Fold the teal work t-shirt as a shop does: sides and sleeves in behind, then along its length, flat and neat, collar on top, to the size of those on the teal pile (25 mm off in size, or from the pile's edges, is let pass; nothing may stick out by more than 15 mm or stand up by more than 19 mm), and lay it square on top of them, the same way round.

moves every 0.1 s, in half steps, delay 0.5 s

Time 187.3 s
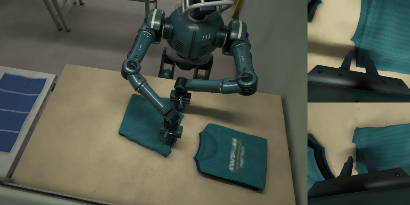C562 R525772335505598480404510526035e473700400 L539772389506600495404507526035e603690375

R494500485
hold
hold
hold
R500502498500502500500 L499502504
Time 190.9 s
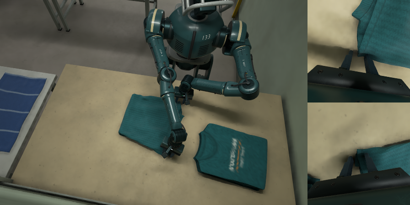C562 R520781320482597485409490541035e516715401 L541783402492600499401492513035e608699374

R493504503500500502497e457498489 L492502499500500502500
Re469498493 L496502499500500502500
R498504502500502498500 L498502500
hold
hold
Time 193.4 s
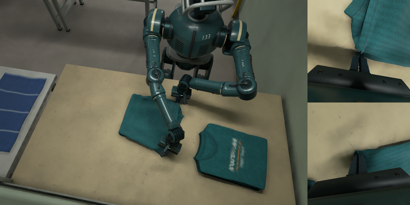C562 R517781321480597486410488541003e501713398 L537783403489599499401489513004e606699374

R496478501500496500500 L496478501501504504500
R496476501500496500500 L496476501501504504500
R494472501500496502500 L494474501501504506500
R495472503 L494474501501504506500
R495474503500496500500 L496474499501502504500
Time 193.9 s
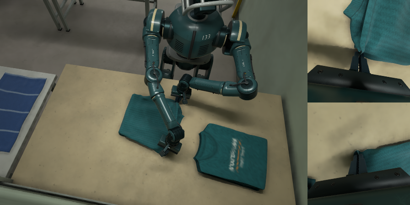C562 R516779322480597486409487540003e499712398 L536780403488599500402488514004e606698374

R496474501500496500500 L494474501501502504500
R494476501 L496478501499504504500
R498480502500496502500 L496480501499504504500
R498486502 L496484499501502504500
R498490502 L498490500
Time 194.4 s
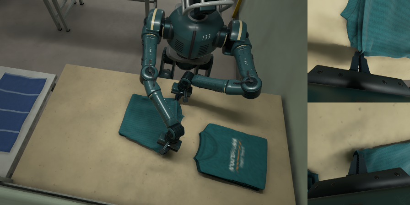C562 R515772322480597485408487537003e493707397 L535774403483599502403483517004e609695374

L500496500
hold
hold
hold
hold
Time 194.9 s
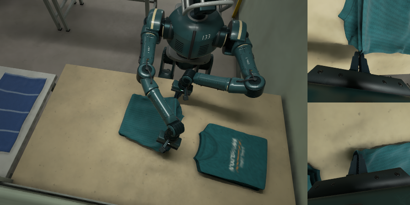C562 R514767323479596484407486535003e490704397 L534768403479598503404479519004e611693374

hold
R496496499 L496496501
R492490501500498498500 L493490503
R488484502 L490484502498502498500
R485480504 L485480504
R483474505500498498500 L483474504500502498500
R481472507 L481470505500502498500
R479470507502498498500 L479470505498502498500e475478504
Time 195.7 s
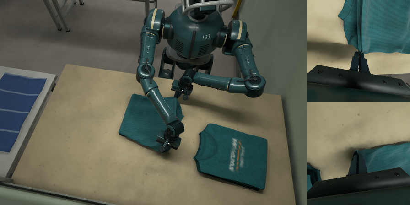C562 R513766323479597484407486534003e489703397 L533767403479598503404479519004e611693374

R479470507502498498500 L479470505498502498500e473478506
R479470505500498498500 L481470505501502496500e475478506
R477470505500498498500 L481470505501502496500
R479472507502498498500 L479470505498502498500
R479472507502498498500 L479472505498502498500
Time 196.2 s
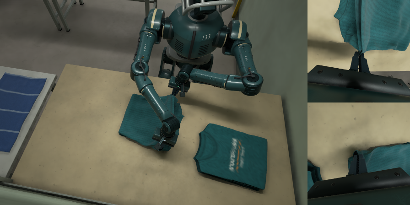C562 R509759324481597484406487533003e482700398 L529761405481598502404481521004e607689374

R481474505500498498500 L481474505500502498500
R483478504500498498500 L485478506500502498500
R488482502 L489482504
R491488503 L492488501
hold
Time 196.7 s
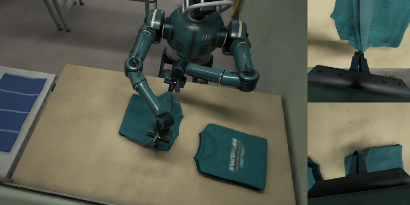C562 R503751326483597485406488531003e476696400 L523752406484599502404484523004e600683376

R500498500500500498500
L500500500
hold
hold
B500499500
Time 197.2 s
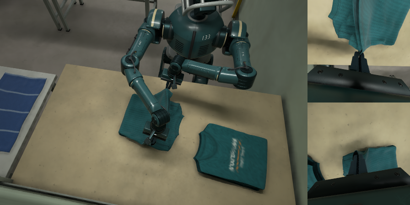C562 R499747327484598485405489530003e472693401 L520748407486599502404485524004e596681377

B500496500
B500493500
B499490500
B499488500
B499485500
B499482500
B498479500
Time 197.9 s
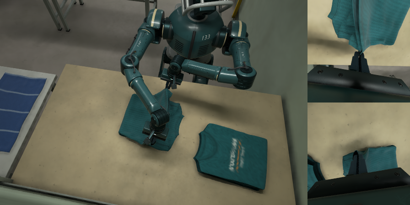C562 R499746327485598485405490530003e471693401 L520748407485599502404485524004e595681377

R498500500 B498477500
B498474500
B499472500
B498470500
B498468500
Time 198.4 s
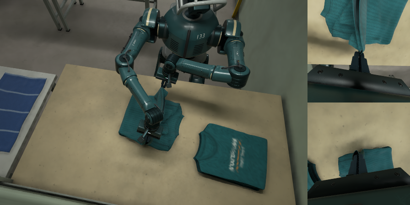C562 R492746329485598485405490530003e464693403 L512748409485599502404485524004e588681379

B498467500
B498466500
B497464500
B497462500
B497462499
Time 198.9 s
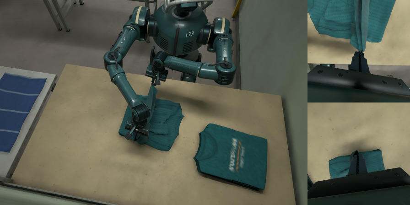C562 R478747332485598485405490530003e450693407 L498748413486599502404485524004e574681383

B498461499
B498461500
B498461500
B497461500
B497461500
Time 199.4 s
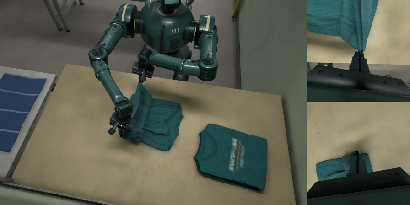C562 R459746338485598485405490530003e431693412 L480748418486599502404485524004e556681388

B497462500
B498462500
B498463500
B498464500
B497466500
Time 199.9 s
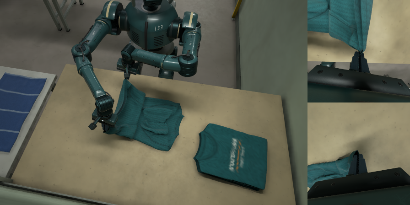C562 R438746343485598485405490530003e410693418 L459748424486599502404485524004e535681394

B497467500
B498469500
B499471500
B498473500
B498476500
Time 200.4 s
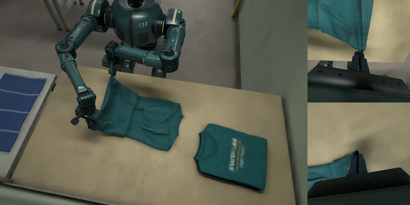C562 R418747349485598485405490530003e390693424 L439748429486599502404486524004e515681399

B498478500
B499481500
B499483500
B499486500
B499489500
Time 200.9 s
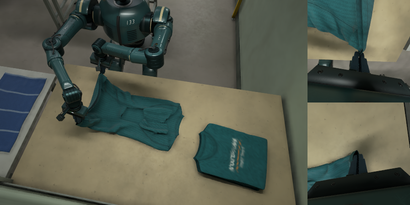C562 R402747353485598485405490530003e374693428 L423748433486599502404485524004e499681404

B500492500
B500494500
hold
hold
hold
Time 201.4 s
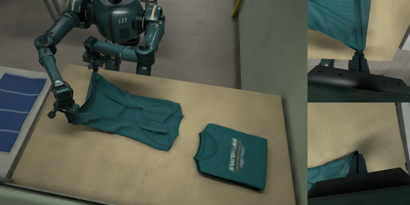C562 R392747356485598485405490530003e365693431 L413748436486599502404486524004e489681406

hold
hold
hold
hold
hold
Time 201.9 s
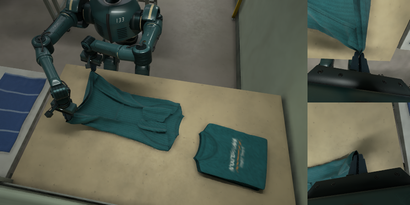C562 R390746357485598485405490530003e362693431 L410748437486599502404486524004e487681407

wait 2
R496504499 L496504501
R492510501500500498500 L490510500
R486516502499500494500 L484516502
R482520501499500492500 L480520501500500502500
R478524501499500492500 L475524502
R478528501499498492500 L473528504
R477530503499498492500 L473530504500498502500
R475530502497500491500 L473530502
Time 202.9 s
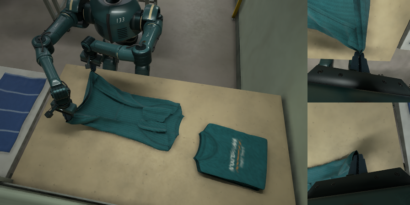C562 R389748357485598485405490530003e361693432 L410749437486599502404485524004e485681407

R478530501497500491500 L475530502
R478530501499500492500 L475530502500500502500
R477532503499500492500 L477530503
R480532501500500490500 L475530502502500502500
R480532501500500490500 L477532503
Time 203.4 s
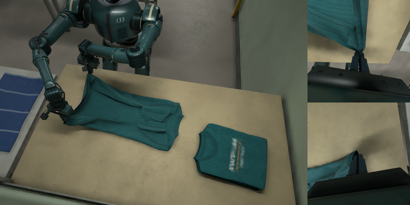C562 R383754357493599484405498530003e355698434 L403756438485599502404485524004e479686408

R482532501497500491500 L479532503
R481534503497500491500 L479532503
R482534501498500490500 L479534503
R482534501498500490500 L482534501
R482534501497500491500 L482532501
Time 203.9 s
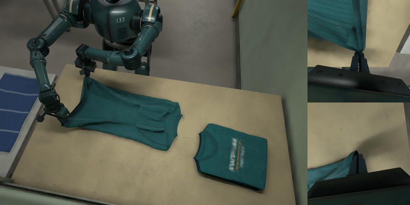C562 R377763357501599483405506530003e349703437 L396764438483599502404483523004e472691409

R486532502499498492500 L484530502
R488526500499500494500 L486528502
R490520500499500496500 L490520500
R494514501499500496500 L494514501
R496508501
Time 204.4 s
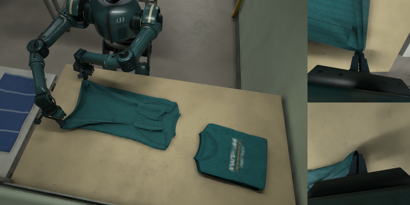C562 R372772358510598481406515530003e345709440 L391773439483599503404483523004e467697411

hold
hold
hold
hold
hold
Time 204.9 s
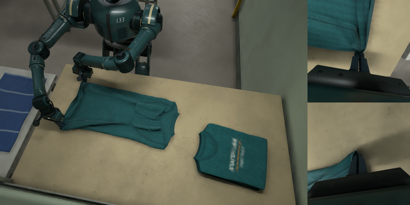C562 R369779358515597480407521529003e344713442 L387780440483599503404483523004e463702413

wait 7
R494500501500500500532 L494502501500500502531
R485500504 L488502502
R481502505 L485502504500500502500
R483502504 L485500504
R483500504 L485500504502500502500
R481500503 L485500504501500504500
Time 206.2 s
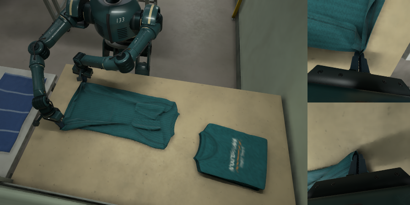C562 R369779358515597480407521529003e344713442 L387780440483599503404483523004e463702413

R481500503 L485500504
R483500504 L486500502
R488492502 L490490502
R491484503 L493480503
R491472503 L497466504
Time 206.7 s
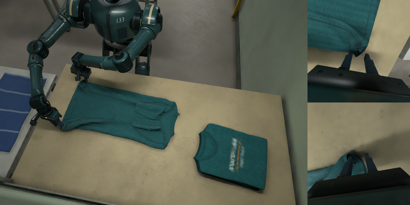C562 R364779359515597480407521529035e342713443 L384780440481598503404481523035e461703414

R490466502 L497456506
R490464502 L502452502
R491466503502498502500 L508450501498498498500
R493468505 L523452497499498496500
R495472505501496504500 L535456495499498494500
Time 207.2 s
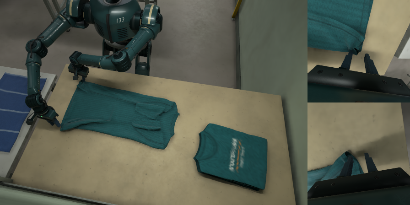C562 R360777360516597480407521529035e340712444 L380778441480598503405480523035e459702415

R495474507501496504500 L548458493499498494500
R498476510501496504500 L556460492499498494500
R498476510501498504500 L562464489497496493500
R498476510501498504500 L567468488
R498478510501498504500 L565470488499498494500
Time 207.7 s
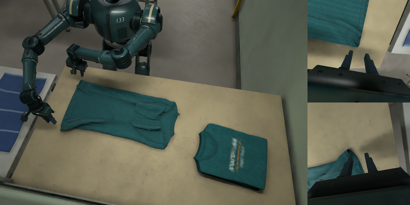C562 R358768361515597481406520528035e338708446 L382765442481598502404481522035e461695414

R499480508502496502500 L563474487499498494500e548470491
R501480506502496502500 L558478489499498494500
R501480506502498502500 L559480487499500494500
R501480506502498502500 L559482487499500494500
R501480506504496503500 L559482485499500494500
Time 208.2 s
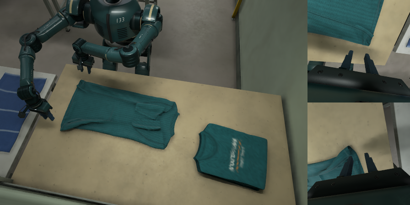C562 R357761363511598482405515526035e336704447 L398755439486599499403486520035e473686410

R501480508 L559484485499500492500
R501482506502498502500 L559486483499500494500
R501482506502498502500 L559488483499500494500
R503484507504496503500 L561488483499500494500
R501486506 L557492484499500494500
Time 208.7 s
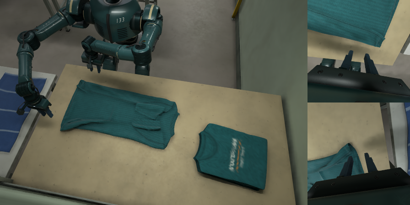C562 R357756365509598484404513523035e335701448 L415748435491600498402492519035e487680407

R501488504502498500500 L549494485
R500492502502498500500 L536498487501500496500
R502494502 L526500492
L515500496
hold
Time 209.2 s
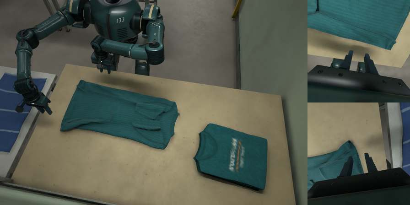C562 R358751367507599487403510521035e335699448 L431744431496600497402497519035e502677407

hold
hold
R500500498500504500500 L505500495500506498500
R502502498500508500500 L512500490500512498500
R505504497500514500500 L521502485500518500500
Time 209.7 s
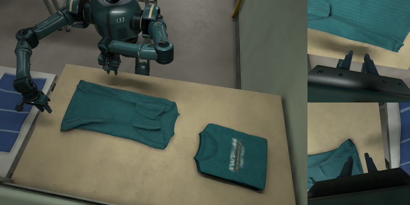C562 R358749368507599488402509519035e335698448 L440744428499600497402499520035e511677408

R507504495500518500500 L525504480500524500500
R509504495500522500500 L533504473500530498500
R509506495502524500500 L535506469500534498500
R509508493502526498500 L537508469500536498500
R509508493500526498500 L537510469500536498500
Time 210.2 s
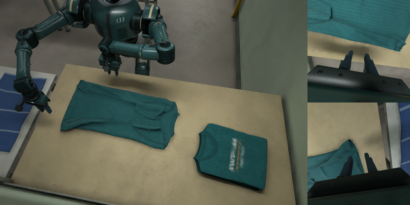C562 R358749368506599488403509524035e335698447 L442744427500600497403500526035e513678408

R509508495500526500500 L535510469500534498500
R509510495500526500500 L535512469500534498500
R511510494500526498500 L535512469500536498500
R511510494500526498500 L535512469500536500500e536510516
R509510495500524500500 L535514467500536500500e534506517
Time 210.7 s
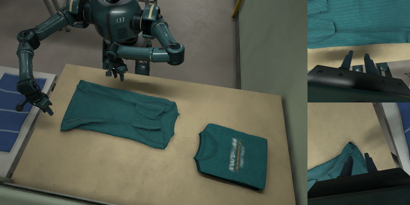C562 R360751366505599488411510545035e337698446 L451745419500600498416501554035e524682410

R509512497500524500500e507498493 L533514467500536498500e532508515
R511512496502526498500 L533514467500536498500
R511510496500526498500 L533516469500536498500
R511512496500526498500 L533518469500536498500
R511512496500526498500 L533518467502536498500
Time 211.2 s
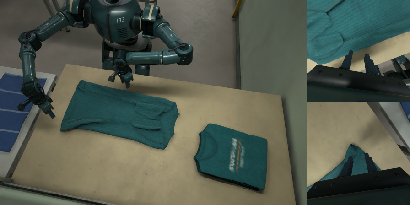C562 R363753364502599487425510565035e339699444 L461749410499600498438501578035e534686413

R511514496501526496500 L533520467502536498500
R512516498501524496500 L533524467502536500500
R512516498500524498500 L531526466500534500500
R513516496500526498500 L531528466500536498500
R511516496501526496500 L531530466502536498500
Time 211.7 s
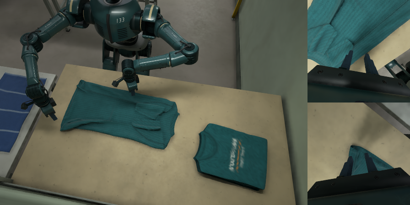C562 R366756363501599487443511582035e341699442 L470753401500600499468501595035e542689417

R513518496501526496500 L529530466502536500500
R513518496500524498500 L529532466500536500500
R513518496500524498500 L531532466500534498500
R510516498500522498500 L527530470502532498500
R510514498500520498500 L522526473502528500500
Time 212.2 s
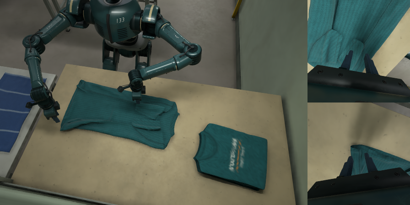C562 R369761362501599488465512593035e344701441 L479760392500600501501499600035e547693420

R506512499500516498500 L517520480500520500500
R504508499500510498500 L512514486500514500500
R502504500 L505506493500508500500
hold
R500500500500500500500 L500500500
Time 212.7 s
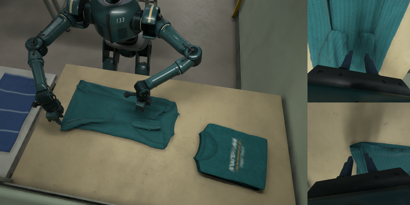C562 R373765361500599488487512598035e346704439 L486769383501600502533498594035e548697421

hold
R500500500500500500505
R500504500 L500504500
R500508500502498500500 L500508500e496496497
R500512500504496501500 L498512500
R500514500504496501500 L498514500
